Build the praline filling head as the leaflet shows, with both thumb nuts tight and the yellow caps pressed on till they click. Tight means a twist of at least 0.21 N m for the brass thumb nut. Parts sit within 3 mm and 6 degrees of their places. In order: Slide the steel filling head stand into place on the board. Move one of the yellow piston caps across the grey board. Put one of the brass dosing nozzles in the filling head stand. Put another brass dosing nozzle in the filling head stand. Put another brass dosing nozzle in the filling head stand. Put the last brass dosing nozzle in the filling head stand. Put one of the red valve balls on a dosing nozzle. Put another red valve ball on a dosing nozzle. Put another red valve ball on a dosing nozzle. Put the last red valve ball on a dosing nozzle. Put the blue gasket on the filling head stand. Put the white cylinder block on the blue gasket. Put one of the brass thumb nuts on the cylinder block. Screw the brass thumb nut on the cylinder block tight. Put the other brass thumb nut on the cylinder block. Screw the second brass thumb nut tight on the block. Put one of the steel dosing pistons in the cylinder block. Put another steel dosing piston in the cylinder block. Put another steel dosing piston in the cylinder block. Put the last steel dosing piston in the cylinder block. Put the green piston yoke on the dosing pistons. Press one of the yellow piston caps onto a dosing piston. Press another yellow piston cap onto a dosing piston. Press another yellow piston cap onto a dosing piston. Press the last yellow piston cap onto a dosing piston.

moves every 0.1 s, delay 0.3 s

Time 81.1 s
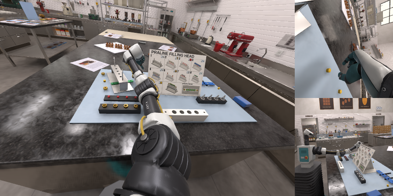C540 R502590459547584525468489594017t515524624i515569625m506543574r490540566l479539560e512573351 E425538

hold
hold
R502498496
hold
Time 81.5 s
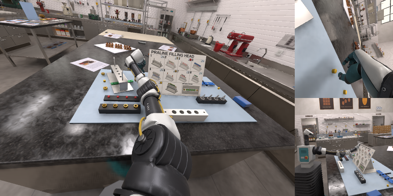C540 R504596460546585525470489595017t515524624i515569625m506543574r490540566l479539560e513574350 E425538

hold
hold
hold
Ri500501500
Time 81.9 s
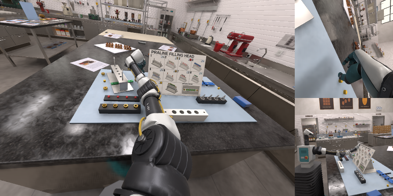C540 R504596460546585525470489595017t515524624i515569625m506543574r490540566l479539560e513574350 E425538

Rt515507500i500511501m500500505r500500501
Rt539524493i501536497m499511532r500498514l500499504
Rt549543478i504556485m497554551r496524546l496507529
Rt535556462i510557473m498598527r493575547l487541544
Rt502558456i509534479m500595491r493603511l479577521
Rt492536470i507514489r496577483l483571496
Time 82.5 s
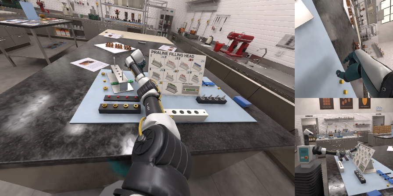C540 R504596460547585525470489595017t544539622i516594625m505547598r490538577l480538564e513574350 E425538

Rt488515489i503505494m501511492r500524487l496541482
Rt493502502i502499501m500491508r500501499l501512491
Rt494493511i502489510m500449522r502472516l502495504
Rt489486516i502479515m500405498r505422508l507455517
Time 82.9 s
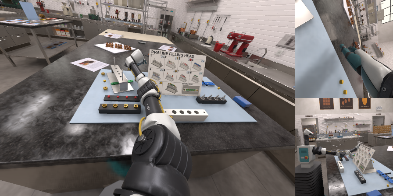C540 R504596460546585525470489595030t562601574i526641601m504651605r482640602l459615593e513574350 E425538

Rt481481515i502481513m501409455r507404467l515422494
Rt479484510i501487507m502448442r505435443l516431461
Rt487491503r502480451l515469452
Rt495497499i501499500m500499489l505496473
